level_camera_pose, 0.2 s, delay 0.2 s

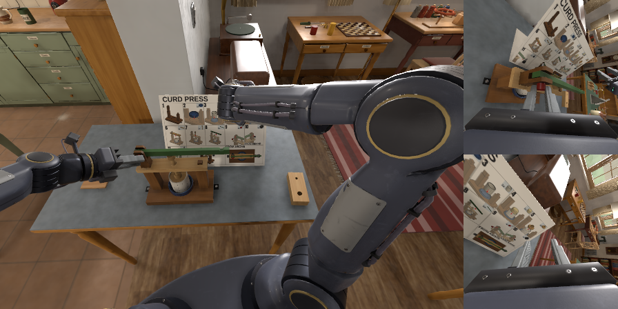R 69 400 537, 30 59 75, 53 -76 39, 42. L -287 484 376, 55 59 59, 71 -70 4, 16. Base. Head -17 50. Camera 711, 0 77 64, 100 0 0
R517600384530559575553424539042 L428621344555559559571430504016 B500500500 E500500

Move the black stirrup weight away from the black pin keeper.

R536602402518574565569443545042 L428621344555559559571430504001
